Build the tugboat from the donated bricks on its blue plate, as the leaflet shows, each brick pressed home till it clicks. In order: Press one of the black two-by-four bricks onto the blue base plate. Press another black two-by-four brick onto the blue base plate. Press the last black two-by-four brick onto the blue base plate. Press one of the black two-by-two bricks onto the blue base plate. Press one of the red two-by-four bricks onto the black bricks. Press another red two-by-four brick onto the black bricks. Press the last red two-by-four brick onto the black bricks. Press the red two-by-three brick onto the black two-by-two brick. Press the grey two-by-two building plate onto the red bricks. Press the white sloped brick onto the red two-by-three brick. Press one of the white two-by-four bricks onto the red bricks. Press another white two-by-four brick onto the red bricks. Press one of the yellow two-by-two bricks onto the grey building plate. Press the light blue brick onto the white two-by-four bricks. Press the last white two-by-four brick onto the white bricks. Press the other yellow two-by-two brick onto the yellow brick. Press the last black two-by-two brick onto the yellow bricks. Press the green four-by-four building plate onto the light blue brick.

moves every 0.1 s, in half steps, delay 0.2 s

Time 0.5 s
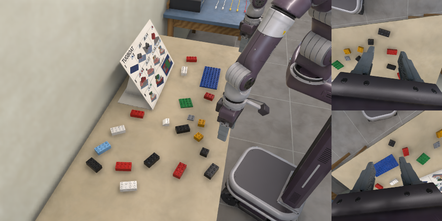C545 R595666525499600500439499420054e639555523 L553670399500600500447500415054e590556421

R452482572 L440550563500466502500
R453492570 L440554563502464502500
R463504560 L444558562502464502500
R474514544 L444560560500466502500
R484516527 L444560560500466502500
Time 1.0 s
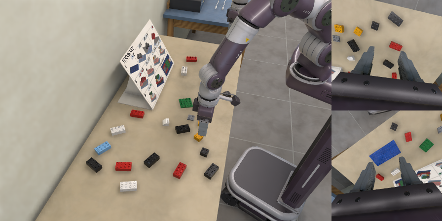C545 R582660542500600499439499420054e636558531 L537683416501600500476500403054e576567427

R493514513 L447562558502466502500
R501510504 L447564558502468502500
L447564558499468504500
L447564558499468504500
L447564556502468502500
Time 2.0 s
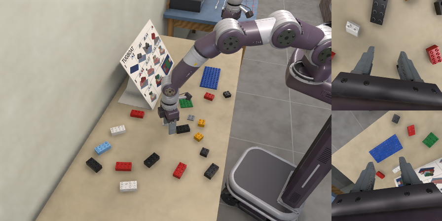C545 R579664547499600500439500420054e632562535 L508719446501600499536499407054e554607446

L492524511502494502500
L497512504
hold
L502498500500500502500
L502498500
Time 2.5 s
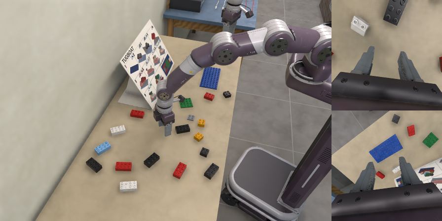C545 R579664547500600500439500420054e632562535 L504727450501600500543500410054e553620449

hold
hold
hold
R504498501 L504494499
hold
L504496501
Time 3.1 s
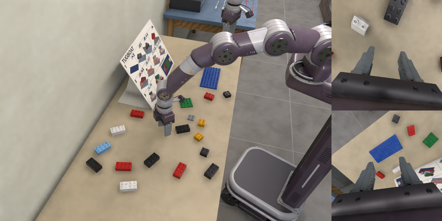C545 R579664547500600500439500420054e632563535 L504727450500600500543500410054e553620449

R504498501
hold
B501500501
B508498510
B520496525
R499500504 B533495541
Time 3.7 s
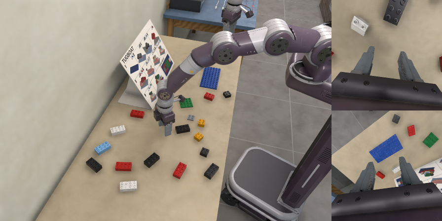C545 R579664547499600500440500420054e630562535 L504726450500600500543500410054e553620448

B544493554
B551492563
B555492567
B554493566
B548493560
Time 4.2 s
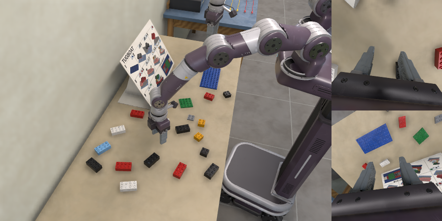C545 R555664545499600500453500412054e609563541 L497726437500600500557500418054e546620443

B540494550
B530495537
B516497521
hold
hold
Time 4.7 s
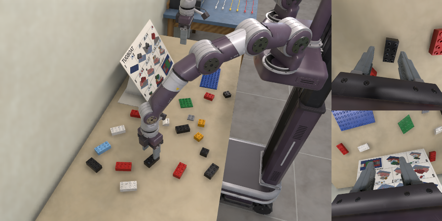C545 R525664536500600500472500404054e579562543 L490727418500600500573500431054e537619434

hold
hold
hold
hold
hold
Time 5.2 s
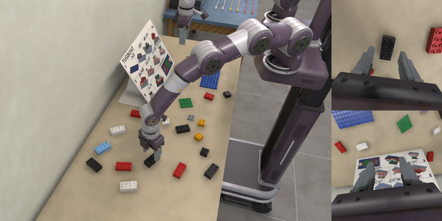C545 R525664535499600500473500404054e578562543 L491726417500600500573500432054e537620434

hold
L507512497
L507530493
L504536493
L503534499
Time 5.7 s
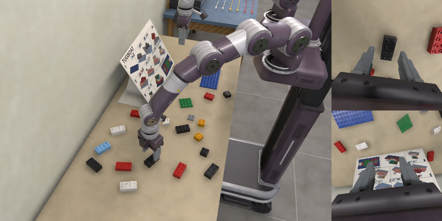C545 R525664535499600500473500404054e578562543 L491729416500600500573500432054e537623433

L503522502
L503510502499498502465
L502502501
hold
hold
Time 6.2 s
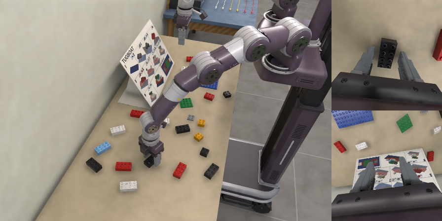C545 R524664535500600500473500404054e578562543 L491735416500600500574500433043e538629433

hold
hold
R498494511 L502482501
R492488523 L503466502
R483488537 L510452514500504500500
R479494546 L521452530500508500500
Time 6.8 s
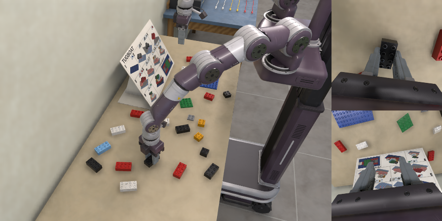C545 R524663536500600500473500404054e578562543 L491733416500600500574500433030e538628433

R479500546 L532462557500512500500
R482502538 L545478580501516498500
R489506524 L552488592501520498500
R495508511 L555492594501520498500
L557494595501520498500
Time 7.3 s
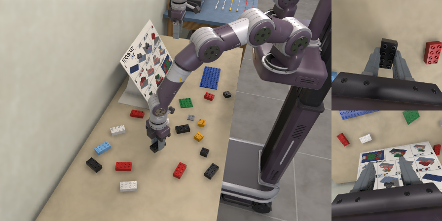C545 R518663547500600500473500404054e575565549 L498725429499600499566500425030e537611439

L557496598501522498500
R504498501 L556498600501522498500
R503498502500500500500 L556500600501520498500
L556500597501520498500
L556498597503522499500
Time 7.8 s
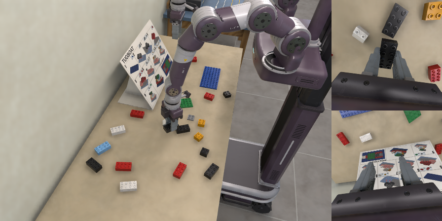C545 R517664547500600500473500404054e574566549 L513724455500600499551499414030e537602455

L554498599502522501500
L556500597500522500500
L554500599501522498500
L556500597501520498500
L556500597500520500500
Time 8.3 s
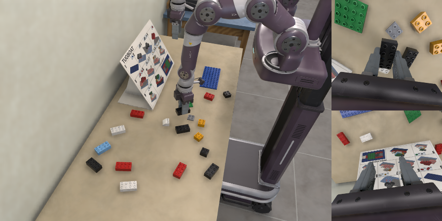C545 R517664548500600500473500404054e574566549 L527724481500600499533499405030e541599476

L556500597500522500500
L556500597502522501500
L557500598503520499500
L556500597501520498500
L556500597500522500500
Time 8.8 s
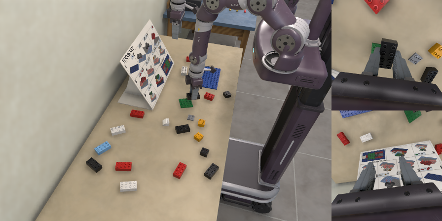C545 R517664548500600500473500404054e574566549 L541725508499600500514500401030e552599498

L554500599500522500500
L554500599503522499500
L556502597503522499500
L556502597501520498500
L554504596501520498500
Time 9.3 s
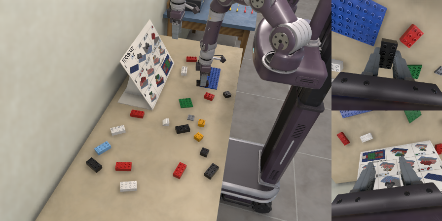C545 R517664548500600500473500404054e574566549 L555725534499600499494499400030e566600517

L550506591503520499500
L543508577503516499500
L535510559501512498500
L522514539501508498500
L513514521503506499500
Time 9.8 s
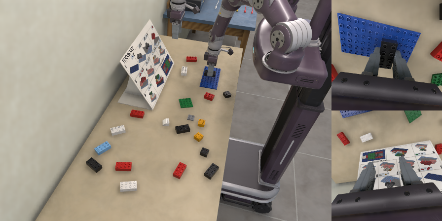C545 R517664548500600500473500404054e574566549 L568727557500600499477499403030e580606528

hold
L502500501
hold
hold
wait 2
R501498496
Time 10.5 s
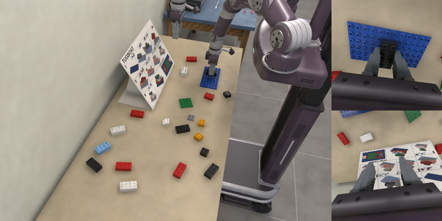C545 R517664548500600500473500404054e574566549 L570729561500600500474500403030e583610531

R502498494 L499500497
hold
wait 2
L502504497
L503510495500498500500
L503512495
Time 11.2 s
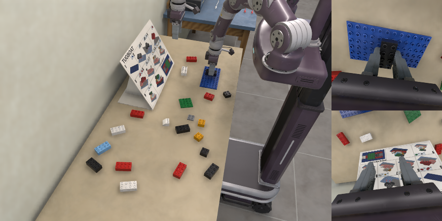C545 R517664547500600500473500404054e574566549 L570729561500600500474500403030e582610530

L502512497
L501510498
L501506498
L501502498
L501502498
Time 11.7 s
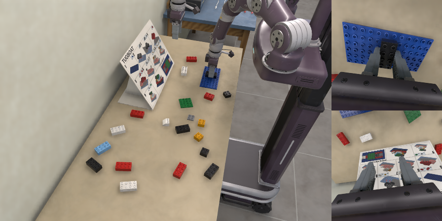C545 R517664547500600500473500404054e574566549 L570733561500600500475500403030e582613531

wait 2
L501506498
L501510498
L501516498
R500500500 L501520498
hold
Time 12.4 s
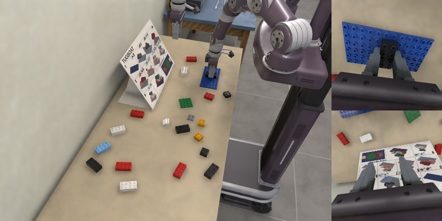C545 R518664547500600500473500404054e574566549 L570733561500600500475500403030e582614531

hold
hold
L502510497
L502500497
L502496497
L501494498
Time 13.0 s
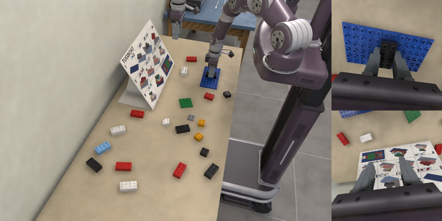C545 R517664547500600500473500404054e573566549 L570733561500600500475500403030e582614531

hold
hold
L501500498
L499504497
L499504497
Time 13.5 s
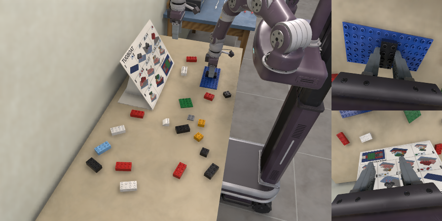C545 R517664547500600500473500404054e574566549 L570732560500600500475500403030e582613531

L501502498
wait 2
L501506498
L501512498
L501518498
L501522498
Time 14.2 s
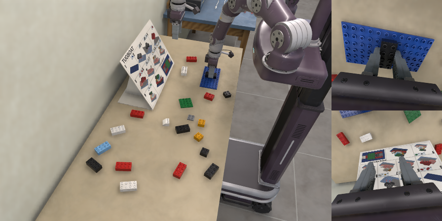C545 R517664547500600500473500404054e574566549 L570733560500600500475500403030e582614531

hold
hold
L501512498
L501506498
L501502498
L501500498500500500510
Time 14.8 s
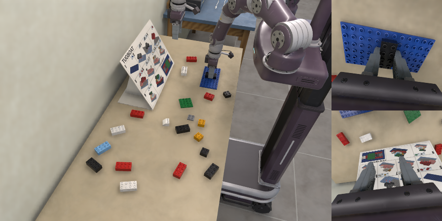C545 R517664547500600500473500404054e573566549 L570734560500600500475500403030e582615531

L501498498
hold
hold
hold
hold
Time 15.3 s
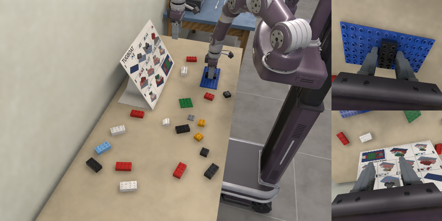C545 R517664548500600500473500404054e574566549 L570734560500600500475500403040e582615531

L501482498
L502464494
L501458474500502500500
L496462449499504502540
L493472421499506502540
L490482400498508499537
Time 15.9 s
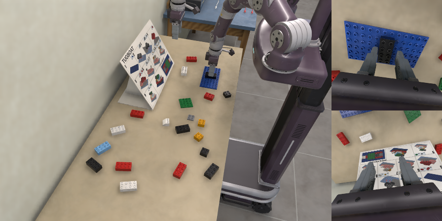C545 R517664548500600500473500404054e574566549 L570728558500600500474500403040e582608530

L489488390498508499500
L488492389500508500500
L489494390500508500500e463482451
Re500500500 L490496392498508499500e478494428
L491498391498508499500e476496424
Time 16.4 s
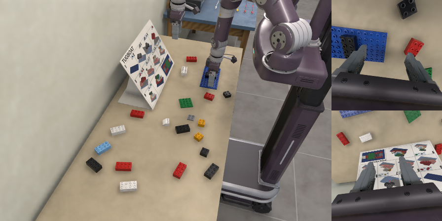C545 R517664547500600500473500404054e574566549 L566723530500600501467501406086e572597518

Re496502499 L491498388498510499500e462496431
L489498390497510501500
L489498390499508502500
L491498388499508502500
L491500388497508501500
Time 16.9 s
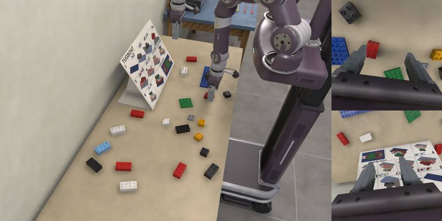C545 R517664547500600500473500404054e573566549 L563723500500600501459501409086e562595498

L489500390497508501500
L491498391497510501500
L488498391499510502500
L489500390497508501500
L489500390497508501500
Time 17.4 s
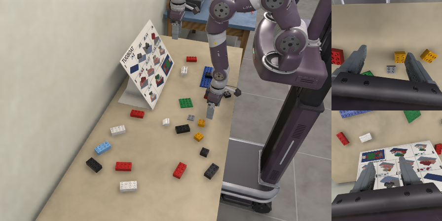C545 R517664547500600500473500404054e573566549 L560722473500600501452501412086e552596475

L488500391497508501500
L488500391497508501500
L490500392497508501500
L487500390496508502500
L487500390497508501500
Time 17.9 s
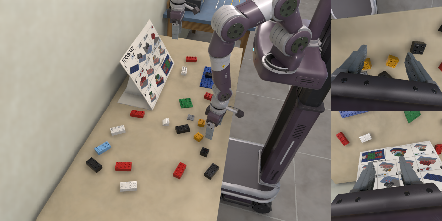C545 R517664547500600500473500404054e573566549 L557722443500600502446502416086e553596441

L487502393497508501500
Re498500499 L487504397497508501500e538514451
Re497500501 L488508410498508499500e537520467
L490508428500506500500
L495510453
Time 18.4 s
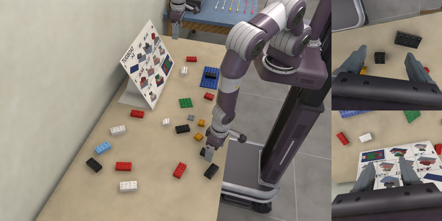C545 R517664547500600500473500404054e573566549 L554723414500600500439500421086e561597419

L499512476497502501500
L501508488
hold
hold
hold
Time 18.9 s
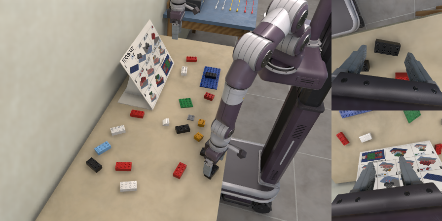C545 R517664547500600500473500404054e573566549 L553727403500600500437500423086e565601415

hold
hold
hold
L501498503
hold
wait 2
